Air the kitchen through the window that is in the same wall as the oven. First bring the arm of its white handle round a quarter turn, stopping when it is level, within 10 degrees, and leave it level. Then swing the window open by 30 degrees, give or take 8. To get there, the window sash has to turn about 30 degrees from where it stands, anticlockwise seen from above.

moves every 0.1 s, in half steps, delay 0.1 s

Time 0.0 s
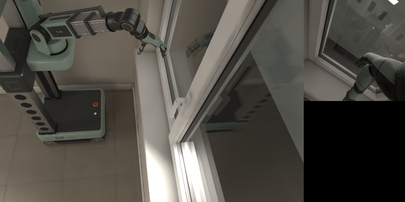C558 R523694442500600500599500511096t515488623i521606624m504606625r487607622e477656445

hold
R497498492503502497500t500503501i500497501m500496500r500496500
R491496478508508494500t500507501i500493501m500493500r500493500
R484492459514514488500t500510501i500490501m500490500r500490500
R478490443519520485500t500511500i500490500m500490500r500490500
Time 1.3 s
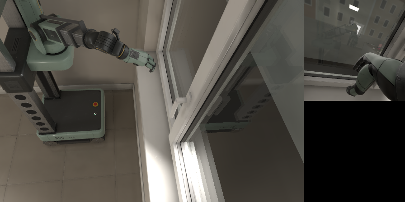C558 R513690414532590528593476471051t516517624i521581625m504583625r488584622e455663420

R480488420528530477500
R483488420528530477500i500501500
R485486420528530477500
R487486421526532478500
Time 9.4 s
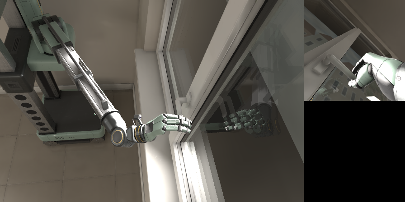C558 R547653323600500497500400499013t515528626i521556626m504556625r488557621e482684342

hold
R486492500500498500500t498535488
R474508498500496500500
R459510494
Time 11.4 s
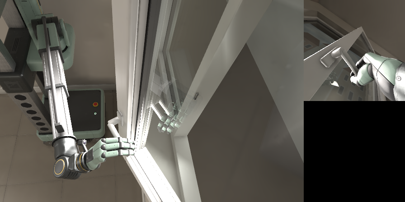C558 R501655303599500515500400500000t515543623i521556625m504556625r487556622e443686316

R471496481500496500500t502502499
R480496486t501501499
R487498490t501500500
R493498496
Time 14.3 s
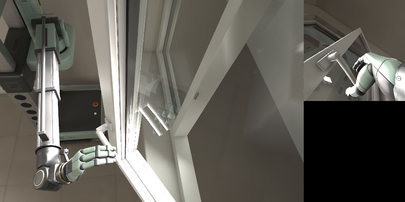C558 R486655295599500515500400500061t515508624i521584625m504585625r487585622e430686308

R389498477500520500500
R388496484500522500500
R398496491499522501500
R422496497499518501500
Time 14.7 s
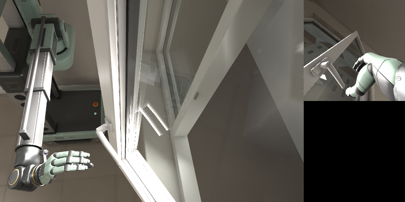C558 R468655291600500504500400500061t515508624i521585625m504585625r487585622e413686310

R443498501500514500500
R469498504500510500500
hold
hold
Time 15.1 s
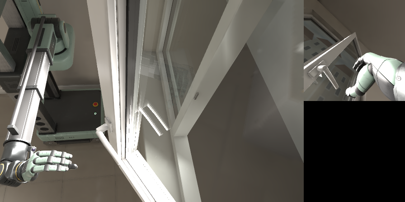C558 R460655290600500497500400500061t515508624i521585625m504585625r487585622e406686313

hold
hold
hold
hold
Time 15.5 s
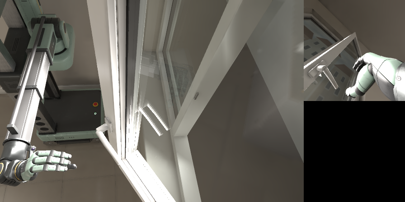C558 R460655290600500496500400500061t515508624i521585625m504585625r487585622e406686313

hold
R503498503
hold
hold
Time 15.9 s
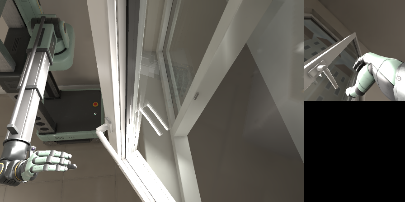C558 R460655290600500497500400500061t515508624i521585625m504585625r487585622e406686313

done
